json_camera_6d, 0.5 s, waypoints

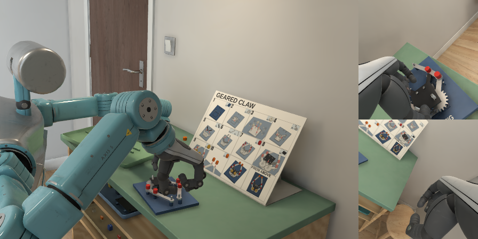R 4 154 734, -4 95 30, 90 -10 43, 8, tips 18 30 107, 18 63 108, 6 43 74. L -64 179 1146, -14 96 25, -44 -29 85, 34, tips 14 -13 109, 15 -80 111, 6 -44 66. Base. Camera 574, 5 -95 -30
{"right": {"position": [0.004, 0.154, 0.734], "rotation": [-0.440, -0.288, 0.850, 0.897, -0.097, 0.432], "gripper": 0.008, "thumb": [0.018, 0.030, 0.107], "index": [0.018, 0.063, 0.108], "middle": [0.006, 0.043, 0.074]}, "left": {"position": [-0.064, 0.179, 1.146], "rotation": [-0.888, -0.010, -0.460, -0.437, -0.289, 0.852], "gripper": 0.034, "thumb": [0.014, -0.013, 0.109], "index": [0.015, -0.080, 0.111], "middle": [0.006, -0.044, 0.066]}, "base": [0.000, 0.000, 0.000]}

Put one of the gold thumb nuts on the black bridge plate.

{"right": {"position": [0.004, 0.154, 0.734], "rotation": [-0.441, -0.288, 0.850, 0.897, -0.097, 0.432], "gripper": 0.008, "thumb": [0.018, 0.030, 0.107], "index": [0.018, 0.063, 0.108], "middle": [0.006, 0.043, 0.074]}, "left": {"position": [-0.063, 0.160, 1.140], "rotation": [-0.888, -0.011, -0.459, -0.437, -0.290, 0.852], "gripper": 0.034, "thumb": [0.015, -0.012, 0.110], "index": [0.015, -0.080, 0.111], "middle": [0.006, -0.043, 0.073]}, "base": [0.000, 0.000, 0.000]}
